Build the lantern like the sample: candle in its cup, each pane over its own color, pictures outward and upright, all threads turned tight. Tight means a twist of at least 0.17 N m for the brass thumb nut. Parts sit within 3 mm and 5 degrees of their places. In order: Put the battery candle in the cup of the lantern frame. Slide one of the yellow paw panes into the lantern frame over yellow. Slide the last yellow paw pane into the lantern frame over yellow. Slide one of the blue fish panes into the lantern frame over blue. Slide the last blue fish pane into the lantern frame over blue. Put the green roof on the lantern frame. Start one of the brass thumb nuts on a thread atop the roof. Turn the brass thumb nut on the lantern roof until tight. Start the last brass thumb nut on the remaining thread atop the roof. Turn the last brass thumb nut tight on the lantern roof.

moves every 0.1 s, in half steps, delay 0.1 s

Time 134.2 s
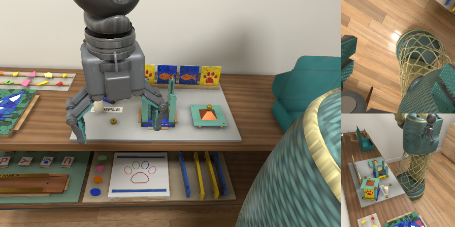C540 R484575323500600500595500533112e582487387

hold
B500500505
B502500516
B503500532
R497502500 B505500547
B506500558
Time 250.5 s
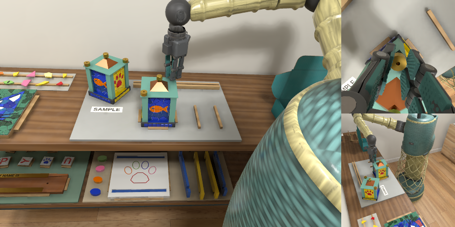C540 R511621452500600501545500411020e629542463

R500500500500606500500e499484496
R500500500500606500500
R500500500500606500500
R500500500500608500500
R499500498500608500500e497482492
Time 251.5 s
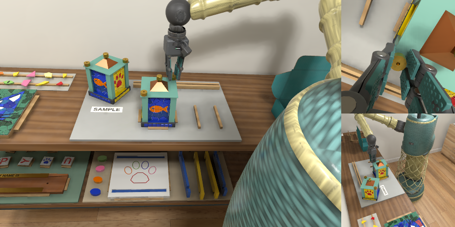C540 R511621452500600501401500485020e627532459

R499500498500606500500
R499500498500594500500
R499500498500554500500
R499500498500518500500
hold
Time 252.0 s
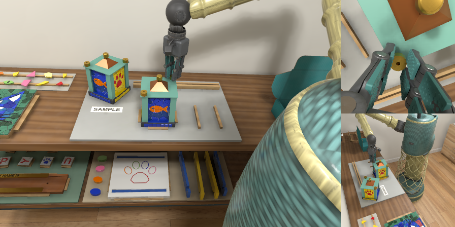C540 R511621452500600501422500562020e626526456

hold
R499500498500492500513
R500498500500482500500
R499498498500472500500e505512506
R499498498500462500500
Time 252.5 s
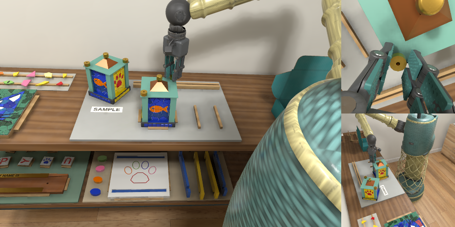C540 R511621452500600501419500559032e626526457

R500500500500436500500
R500498500500410500500
R499498498500398500500
R499500498500396500500e507530512
R500500500500394500500
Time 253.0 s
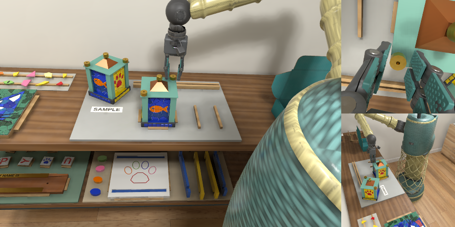C540 R511621452500600500400500497033e627531459

R502500499500394500500
R499500498500396500500
R499500498502396499500
R499500498500396500500e506526511
R500500500500396500500
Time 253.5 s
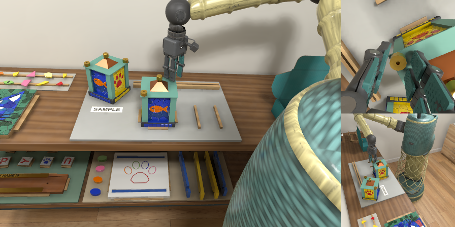C540 R511621452501600501447501415033e628537461

R501500502500396500500
R499498498500394500500
R498498497500394500500
R500500497500396500500
R502500499500396500500e505522506
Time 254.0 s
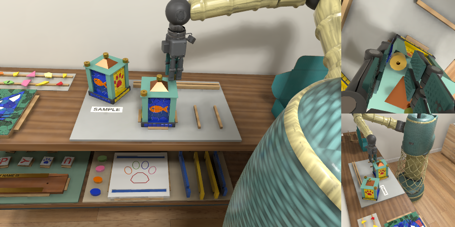C540 R511621452500600501540501408033e629542463

R500500500500396500500
R498500501500396500500
R499498498500396500500
R500500497500394500500
R499500498500394500500e502520506
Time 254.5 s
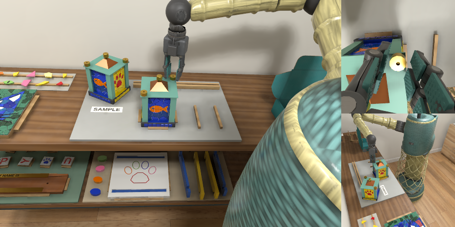C540 R511621452500600500598500481033e630547465

R500500500500396500500
R500500500502396499500
R499500498502398499500
R499500498500420500500
R499502498500450500467
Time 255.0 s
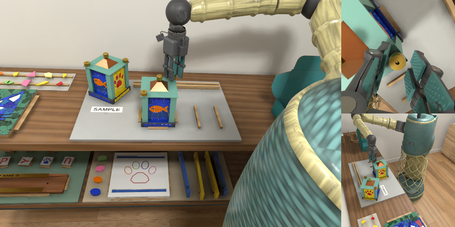C540 R511621452500600501565499576033e630551466

R500502500500482500500
R499500498500506500500
R499500498500524500500
R499500498500534500500e500500500
R500500500500538500500
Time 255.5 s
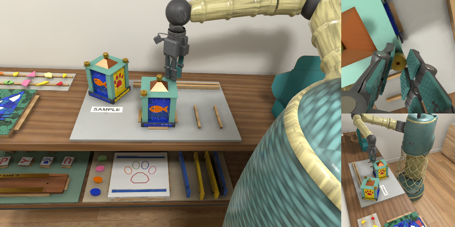C540 R511621452500600501563499578020e630551466

R500500500500540500500
R500500500500560500500
R500500500500586500500
R500500500500600500500e500490497
R500500500500604500500
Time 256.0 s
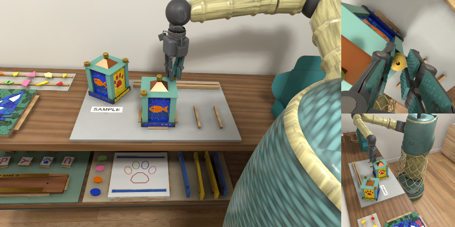C540 R511621452500600501592500539020e630549465

R500500500500606500500
R500500500500608500500e500490497
R500500500500608500500
R500500500500606500500
R500500500500606500500
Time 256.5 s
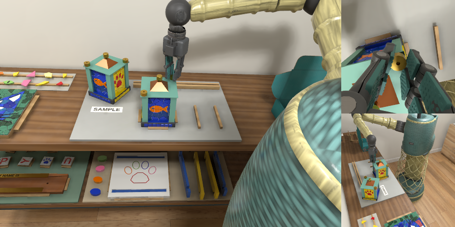C540 R511621452500600500583500444020e630546464

R500500500500606500500
R500500500500606500500
R500500500500608500500e496486495
R500500500500608500500
R500500500500606500500
